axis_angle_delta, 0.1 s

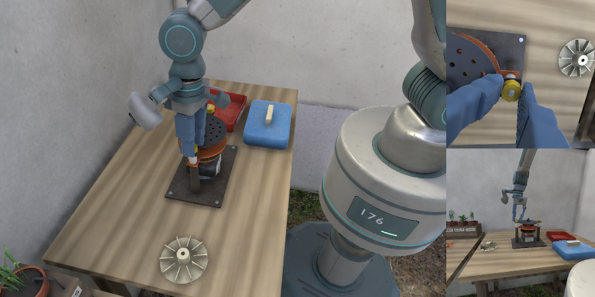R 353 -433 168, 11 2 -99, 99 13 11, 24. Base. Camera 711 -124 620, -61 -38 -69, -52 85 0

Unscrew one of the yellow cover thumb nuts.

position: -0.2 0.7 0.0; rotation: 0.01 -0.02 1.00 28.5; gripper: 0.0
base: 0.0 0.0 0.0
